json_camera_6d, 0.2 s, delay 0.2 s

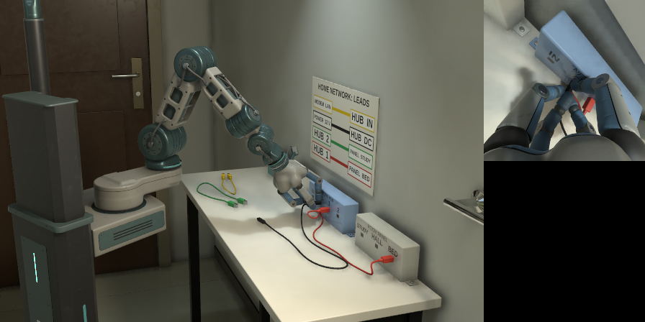R 205 128 1795, 58 72 39, 29 26 -92, 1, tips 0 -11 159, 29 0 157, 0 9 158, 9 0 141. Base. Camera 666, 0 -96 -28
{"arm": {"position": [0.205, 0.128, 1.795], "rotation": [0.765, -0.641, 0.057, 0.289, 0.263, -0.921], "gripper": 0.001, "thumb": [0.000, -0.011, 0.159], "index": [0.029, 0.000, 0.157], "middle": [0.000, 0.009, 0.158], "ring": [0.009, 0.000, 0.141]}, "base": [0.000, 0.000, 0.000]}

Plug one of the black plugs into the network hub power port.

{"arm": {"position": [0.220, 0.123, 1.800], "rotation": [0.753, -0.655, 0.059, 0.296, 0.257, -0.920], "gripper": 0.000, "thumb": [0.000, 0.002, 0.149], "index": [0.034, 0.000, 0.159], "middle": [0.000, 0.001, 0.152], "ring": [0.002, 0.000, 0.148]}, "base": [0.000, 0.000, 0.000]}
